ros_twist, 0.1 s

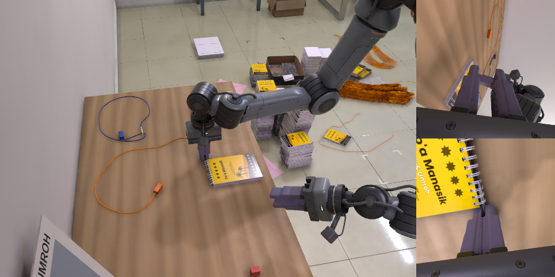R 415 -505 14, 0 0 -100, 85 -53 0, 3. L 455 -204 110, 40 -85 -34, 15 -31 94, 20. Base. Camera 990 135 830, -51 -55 -66, -73 69 -1

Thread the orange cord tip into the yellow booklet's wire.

right_twist: {linear: {x: 0.000, y: 0.000, z: 0.000}, angular: {x: 0.00, y: 0.00, z: 0.00}}
right_gripper: {position: 0.020}
left_twist: {linear: {x: 0.000, y: 0.000, z: 0.000}, angular: {x: 0.00, y: 0.00, z: 0.00}}
left_gripper: {position: 0.020}
cmd_vel: {linear: {x: 0.000, y: 0.000}, angular: {z: 0.00}}
